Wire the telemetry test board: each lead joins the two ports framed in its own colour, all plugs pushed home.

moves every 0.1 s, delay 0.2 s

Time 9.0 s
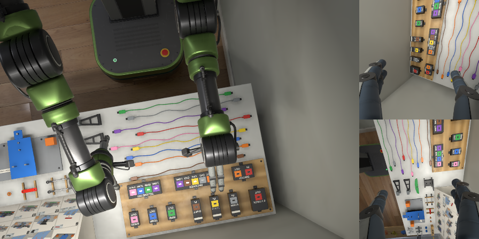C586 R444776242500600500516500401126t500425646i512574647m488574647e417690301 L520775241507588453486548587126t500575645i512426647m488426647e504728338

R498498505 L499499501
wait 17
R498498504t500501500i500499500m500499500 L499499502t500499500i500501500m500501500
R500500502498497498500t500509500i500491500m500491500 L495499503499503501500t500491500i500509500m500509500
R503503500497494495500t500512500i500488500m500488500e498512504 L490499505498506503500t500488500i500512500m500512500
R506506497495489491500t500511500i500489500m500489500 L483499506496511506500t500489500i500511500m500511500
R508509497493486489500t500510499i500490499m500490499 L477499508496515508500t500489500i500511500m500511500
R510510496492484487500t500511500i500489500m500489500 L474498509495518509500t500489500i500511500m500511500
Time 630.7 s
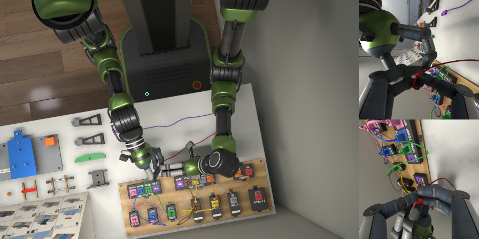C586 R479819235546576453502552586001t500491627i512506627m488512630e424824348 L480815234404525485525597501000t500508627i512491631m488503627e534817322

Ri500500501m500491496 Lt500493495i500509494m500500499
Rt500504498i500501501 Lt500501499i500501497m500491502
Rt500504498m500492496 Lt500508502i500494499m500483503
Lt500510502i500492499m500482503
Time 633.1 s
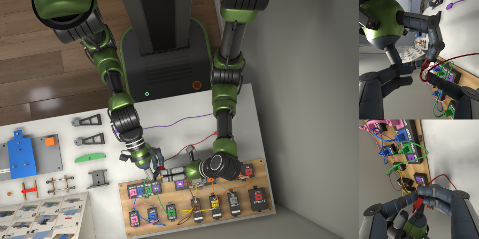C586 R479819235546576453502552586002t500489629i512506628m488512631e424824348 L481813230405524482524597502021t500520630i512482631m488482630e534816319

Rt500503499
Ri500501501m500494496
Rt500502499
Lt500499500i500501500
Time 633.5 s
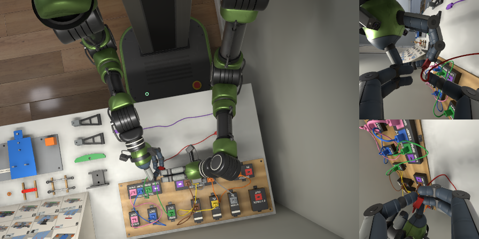C586 R479819235545576453502552586003t500489629i512507628m488512631e424824348 L481813230405524482524597502021t500520630i512482631m488482630e534816319

L499499502t500493496i500506498m500505498
L498499503t500497500i500504500m500503500
L497500504t500493497i500505498m500505498
Rt500504498m500493497 L497500504t500487492i500511495m500511495
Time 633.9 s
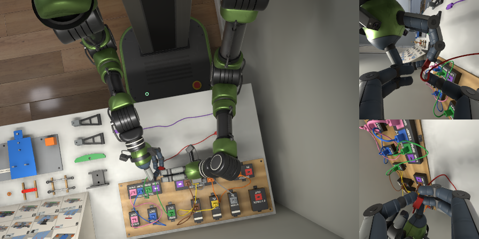C586 R479819235545576453502552586004t500489629i512507629m488512631e424824348 L481813230405524482524597502019t500518629i512483631m488482630e534816319

L498500504t500498500i500502500m500501500
L499500505t500494498i500506498m500505499
Rt500505497i500499500m500494498 L500502507t500509506i500495503m500496503
L501504509t500509505
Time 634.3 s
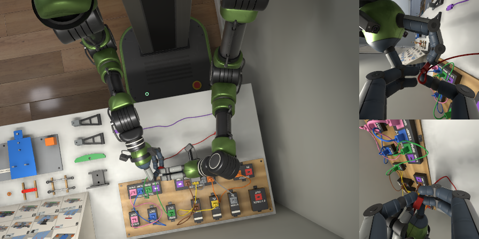C586 R479819235546576453502552586004t500489629i512507629m488512631e424824348 L480813231405524482524597502001t500509625i512491628m488490628e534817320

L501505510t500510506m500496502
Rt500504498 L502505509t500502502i500503501m500503501
Rt500503499m500494497 L502504507m500504501
Ri500501500 L502504504t500498499
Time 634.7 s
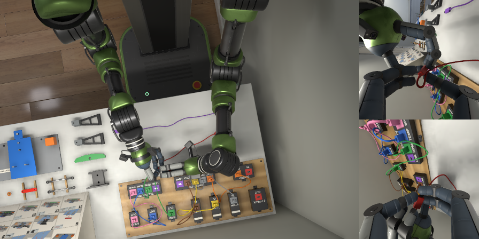C586 R479819235546576453502552586003t500490628i512507629m488512632e424824348 L480814234405524482524597502013t500517630i512487630m488487630e534818322

Li500505500m500505500
Rt500502499m500494497 L501502501t500500499i500505500m500505500
Ri500501501 Li500505500m500505500
Li500499500m500505500
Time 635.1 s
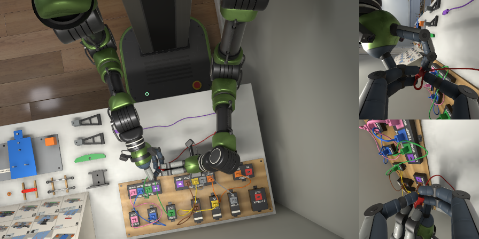C586 R479819235546576453502552586003t500490629i512507629m488513632e424824348 L480816235405524482524597502006t500515630i512492631m488492631e534818324

Lt500494497i500504498m500503498
Lt500484489i500512492m500511492
Lt500476480i500519486m500517486
Lt500478482i500519486
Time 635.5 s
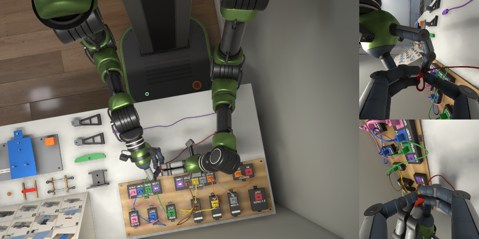C586 R479820235545576453502552586004t500490629i512508630m488513632e424824348 L480816235405524482524597502002t500514629i512494631m488496631e535818324

Lt500481485i500521485m500512492
Lt500485490i500520486m500507497
Li500521485
Lt500485490i500522485m500507496
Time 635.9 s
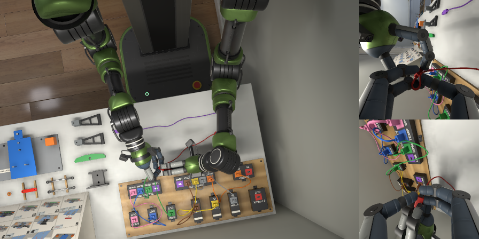C586 R479819235546576453502552586004t500489629i512508630m488513632e424824348 L480816235405524482524597502000t500507624i512492633m488504624e535818324

L500499501t500484489i500522484m500508495
hold
Lt500486490i500521485m500506496
Lt500494497i500511492m500497501
Lt500504503i500499496m500486504
L499499501t500508505i500494498m500483505
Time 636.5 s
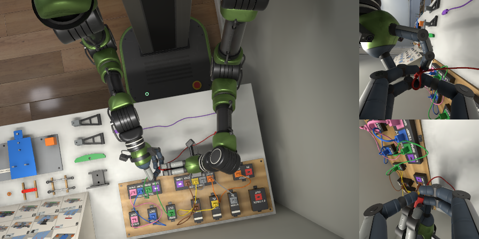C586 R479819235546576453502552586004t500489629i512508630m488513632e424824348 L481816235405524482524597502000t500507625i512492633m488504625e535818324

Ri500499500 Lt500509505i500494498m500485505
Lt500508504i500494499m500487504
L500499501t500503501i500497499m500493502
Li500499500m500498500
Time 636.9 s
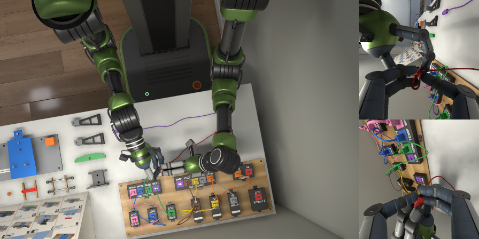C586 R479819235546576453502552586004t500490629i512508630m488513632e424824348 L480816235405524482524597502007t500513629i512488631m488490629e535818324

Li500501500m500501500
L499498502
R500499501i500501500
L499498502
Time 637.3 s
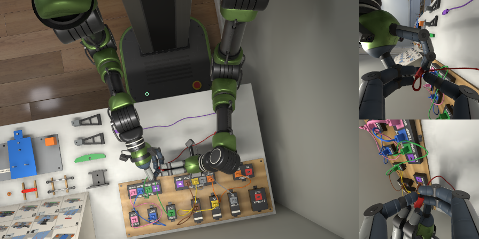C586 R479819235546576453502552586003t500490629i512507630m488513632e424824348 L480816235405524482524597502014t500516630i512485630m488485631e535818324

L500499502500497500500t500499500
L500499503499493501500
L500499503499490502500
Rt500503499i500499500 L500499504499488502500
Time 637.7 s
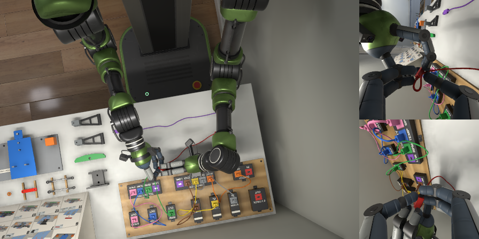C586 R479819235546576453502552586004t500490629i512508630m488513632e424824348 L480816235405524481524597503014t500516630i512486630m488486631e534819324

Ri500499499 L500499504499489502500t500498500
Rm500494497 Lt500498499
L500499502
Lt500498499
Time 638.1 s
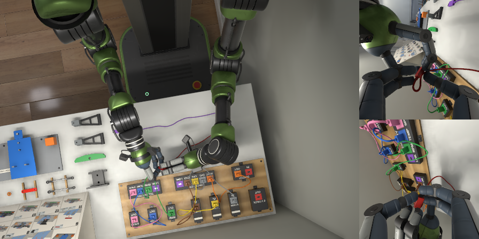C586 R478819235546576453502552586003t500490629i512508630m488513632e424824348 L480815235408522468521598504013t500516630i512486630m488486631e534821330

Lt500498499
Rt500503498m500493498
hold
Lt500497499
Rt500503498i500499500
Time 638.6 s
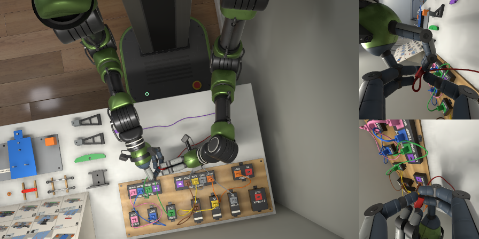C586 R479819235546576453502552586003t500490629i512507629m488513631e424824348 L480815235408521467521598504013t500516630i512486630m488486631e535821332

L500500502500501500500
L501501501500502500500
Lt500498498
L501500501501502500500
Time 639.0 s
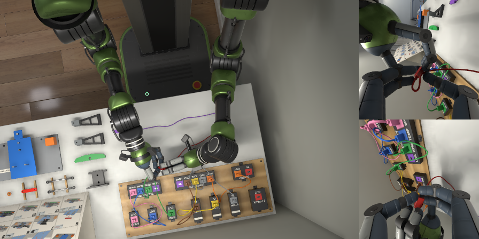C586 R478819235546576453502552586003t500490628i512507629m488513631e424824348 L480816235408521467521598504012t500515630i512486630m488486631e535821332

hold
hold
Rt500503499
Lt500496500i500504501m500504500
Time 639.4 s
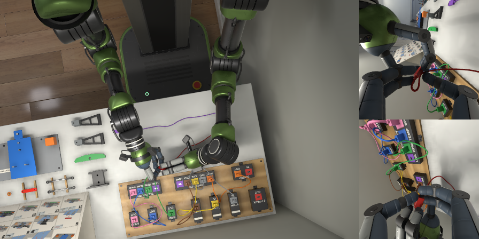C586 R479819235546576453502552586003t500490628i512507629m488513632e424824348 L481816235407521470521598504012t500514629i512486630m488486631e535821331

Lt500496501m500505500
Ri500501500 Li500505500m500505500
Rt500502499 Lt500495500i500505500m500505500
Rm500494498 Lt500494500i500505500m500500499
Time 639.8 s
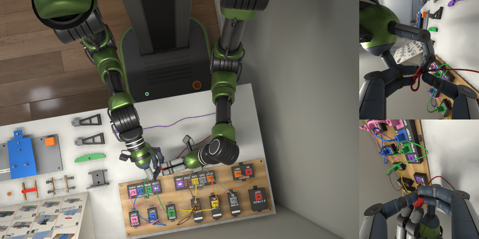C586 R479819235546576453502552586003t500490629i512507629m488513632e424824348 L481816235407521470521598504008t500513629i512488631m488488631e535821331

Li500503499
Lt500494496i500505497m500506497
Rt500503498i500499500m500494497 Lt500484487i500513491m500515492
Lt500477478i500520486m500521487
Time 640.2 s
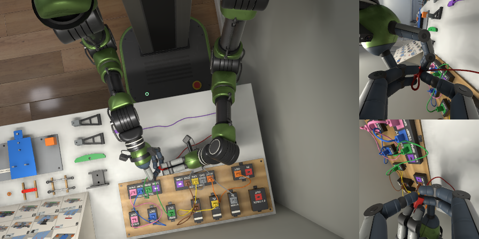C586 R478819235545576453502552586003t500490629i512508629m488513632e424824348 L481816235407521470521598504002t500510631i512491632m488490631e535821331

Lt500476476i500522484m500521486
Lt500477478m500513492
Rt500504498m500493498 Lt500479481i500524482
Rt500505498 Li500525482
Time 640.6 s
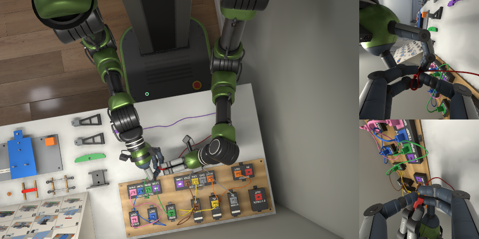C586 R478819235546576453502552586003t500490629i512507629m488512631e424824348 L481816235407521470521598504000t500506626i512490632m488501625e535821331

Ri500499499m500493497 Lt500480483
hold
hold
Rm500493498
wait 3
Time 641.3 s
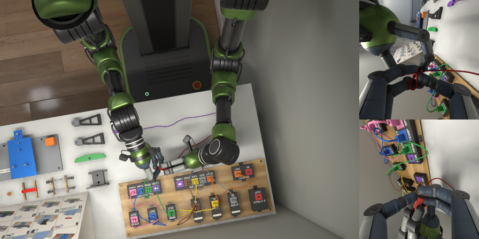C586 R478819235546576453502552586003t500490629i512506629m488512631e424824348 L481816235407522470521598504000t500504625i512489633m488503624e535821331

hold
Rt500504498i500500501m500494498
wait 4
Rt500503498i500501500
hold
Rt500503499
hold
Rt500505498i500499499
Rt500505497m500493497
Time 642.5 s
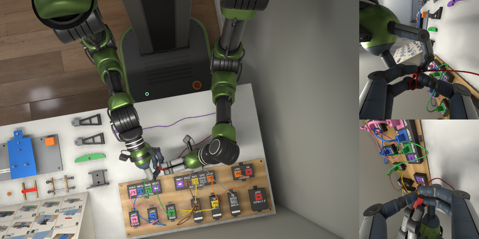C586 R478819235546576453502552586004t500489629i512508630m488512631e424824348 L481816235407522470521598504000t500504625i512489633m488503624e535821331

hold
Rm500494498
hold
hold
Ri500499500m500493498
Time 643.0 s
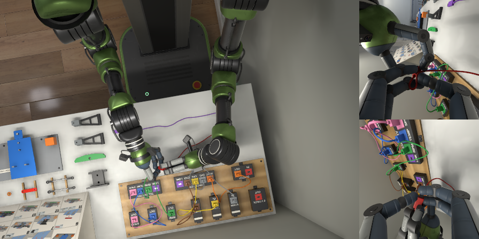C586 R478819235546576453502552586003t500490629i512507629m488512631e424824348 L481816235407522470521598504000t500504625i512489633m488503624e535821331

hold
hold
hold
hold
R500499501
hold
hold
hold
R500499501
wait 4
R501500501t500503498i500501500m500494498
R502501501t500498500i500505501m500499499
R502502500t500493500i500510501m500504499
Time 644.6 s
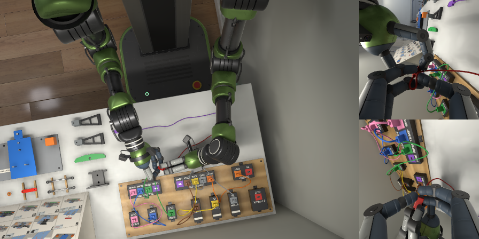C586 R478819235546576453502552586003t500489629i512507629m488512631e424824348 L481816236407521470521598504000t500504625i512488634m488503624e535821331

Rt500492501i500511502m500506500
Rt500492501i500508501m500507500 Lt500482485m500508496
Rt500496500 Lt500484488i500523484m500506497
Rm500502500 Lt500487491i500521486m500503499
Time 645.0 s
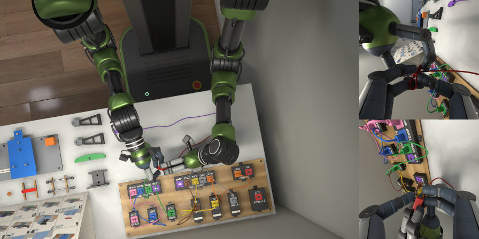C586 R479819235546576453502552586016t500483629i512516630m488516631e424824348 L481816236407521470521598504000t500504625i512488634m488504624e535821331

Lt500490494i500518488m500501500
R498498502 L500500501t500491495i500516490m500500501
R495497504501501499500
R488494508503504497500 L503500501499501499500
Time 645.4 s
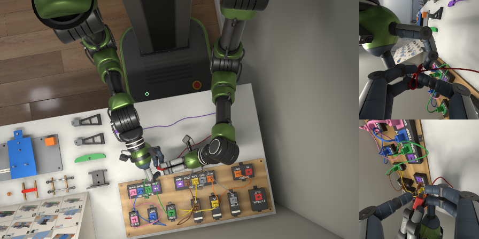C586 R479819235546576453502552586021t500480629i512518631m488519631e424824348 L481816236407521470521598504000t500504626i512489634m488502625e535821331

R479491513506508494500 L507500501498502498500
R477490515509510492500t500502499i500498499m500498499 L518499499496505495500
R484491513513510491500t500509495i500493496m500493496 L530500498493509492500
R495494509516509490500t500502499i500498499m500498499 L541500497491513488500
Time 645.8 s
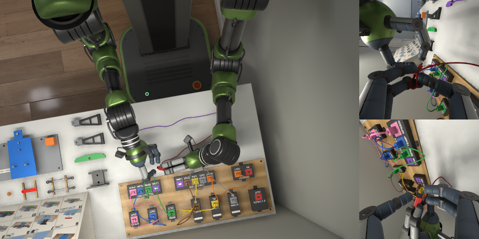C586 R474818237546576454509548587021t500480629i512518631m488519631e424824350 L482816236407522471522597503000t500504626i512489634m488502626e535821331

R505497504519508490500t500509495i500492497m500492497 L547501496490514486500
R510499502520508490500t500499503i500501502m500500502 L549501496490515485500
R512500501521507490500t500504499i500497499m500497499 L549501497490515485500
R513501502521507490500t500496504i500503502m500502502 L548500497490516485500
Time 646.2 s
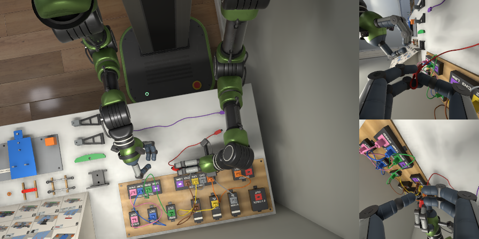C586 R472816240551578464523529593009t500487626i512513628m488513628e425824347 L495817235407532481535593489000t500504626i512489634m488502626e537819326

R513501502521507490500 L548500497489515485500
R513501502521507490500m500502502 L548500497489515485500
R513501502521507490500 L549501497489515485500
R512501502521507490500 L549501497490516485500
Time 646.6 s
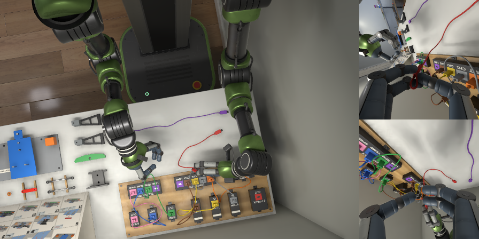C586 R477816241558579478533502595012t500485629i512514630m488514630e429825337 L512817234412547493547584471000t500504626i512489634m488502626e542816319

R512501502521506490500 L548501497490516485500
R512501501521506490500 L548500497489515485500
R513501501521506490500 L548500497489515485500
R513501502521507490500 L548501498489515485500
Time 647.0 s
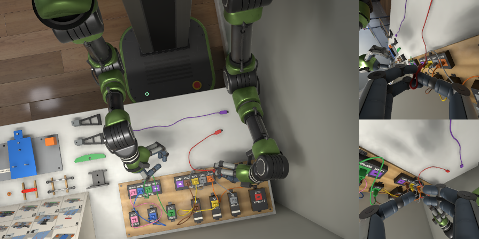C586 R481817242565576491538478590014t500484629i512515630m488515631e431824328 L527818233419559501552572455000t500504626i512489634m488502626e546814314

R513501502521507490500 L547501498489515485500
R512501502520507490500 L546502498489515485500
R512502502521507489500 L544503498490514486500
R512502502521507489500 L536508498492512488500
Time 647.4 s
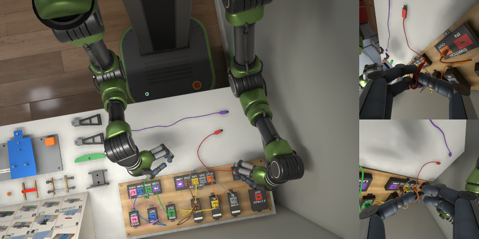C586 R486817242574567505541450576014t500484629i512515630m488515631e433823320 L546819232433574506554554435000t500504626i512489634m488502626e551811312

R512502502521507489500 L524515499495508492500
R512502502520507490500 L512523500497504495500
R512502502520507490500 L504528501
R512502502521507490500 L501528501
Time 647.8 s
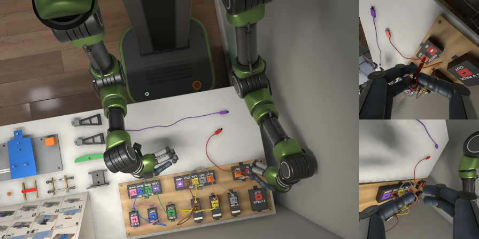C586 R491818243582555513539428558014t500484629i512515630m488515631e434822316 L557823231444582508550541424000t500504626i512489634m488502626e554810311

R513502502521506489500 L500524501
R513502502521506490500 L500516501
R512502502520507490500
R510501503517506491500 L499503501
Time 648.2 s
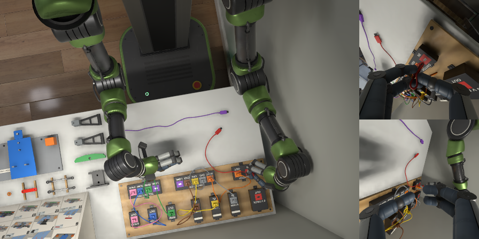C586 R495819244589541519533412535014t500484629i512515630m488515631e434821314 L558832231445583507550540424000t500504626i512489634m488502626e553813315

R507501503513505493500
R504500502508503496500
R502500501504501498500
hold
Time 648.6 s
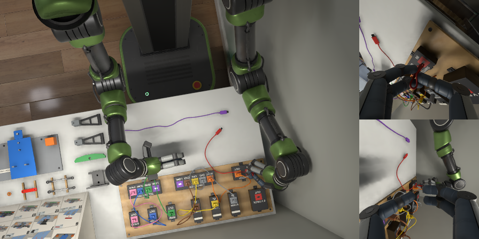C586 R499819244594529519526405515014t500484629i512515630m488515631e434821313 L558833231445583507551540424000t500504626i512489634m488502626e552813315

hold
hold
hold
hold
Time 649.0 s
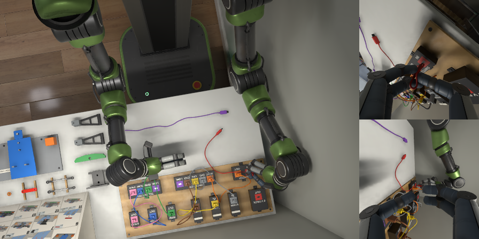C586 R499819244594527519525404513014t500484629i512515630m488515631e434821313 L558834231445583507551540424000t500504626i512489634m488502626e552813315

hold
hold
L501499498
L502498495
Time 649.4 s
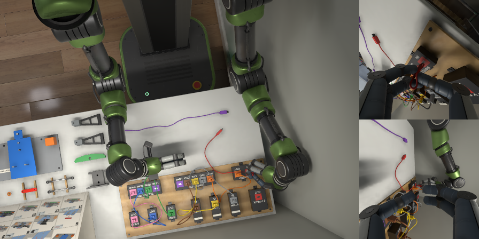C586 R499819244594527519525404513014t500484629i512515630m488515631e434821313 L558833231445583507551540424000t500504626i512489634m488502626e552813315

L503498491
L503498490
L502499492
hold
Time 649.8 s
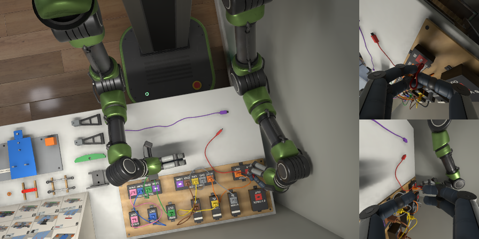C586 R499819244594527519525404513014t500484629i512515630m488515631e434821313 L559833229445583507551540424000t500504626i512489634m488502626e553812314

hold
hold
hold
L498499506
L497500510
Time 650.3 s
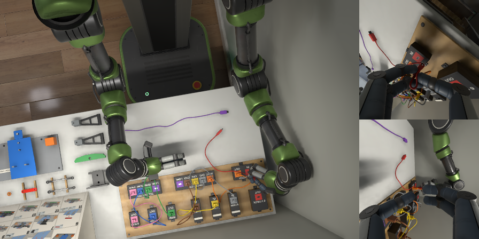C586 R499819244594527519525404513014t500484629i512515630m488515631e434821313 L559833227445583507551540424000t500504626i512489634m488502626e553811312

L496500515
L496500517
L496499516
L497500513
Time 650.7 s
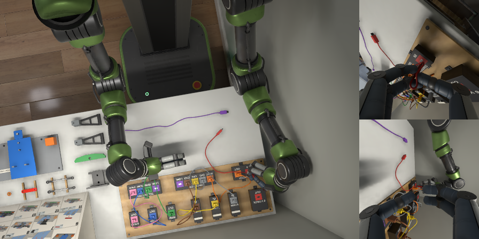C586 R499819244594527519525404513014t500484629i512515630m488515631e434821313 L559833230445583507551540424000t500504626i512489634m488502626e553812314

L498499508
hold
hold
hold
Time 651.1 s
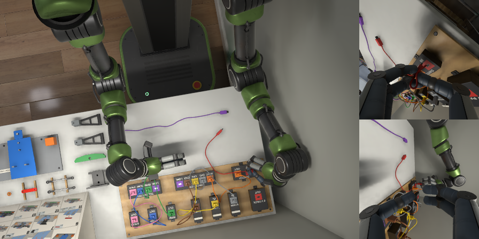C586 R499819244594527519525404513014t500484629i512515630m488515631e434821313 L558833234445583507551540424000t500504626i512489634m488502626e552814318

hold
hold
hold
hold
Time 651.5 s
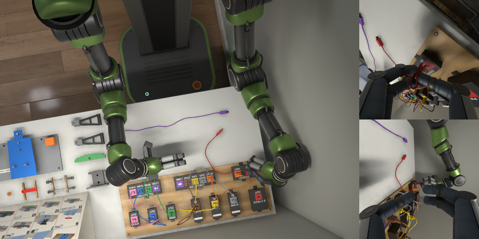C586 R499819244594527519525404513014t500484629i512515630m488515631e434821313 L558833234445583507551540424000t500504626i512489634m488502626e552814318

hold
hold
hold
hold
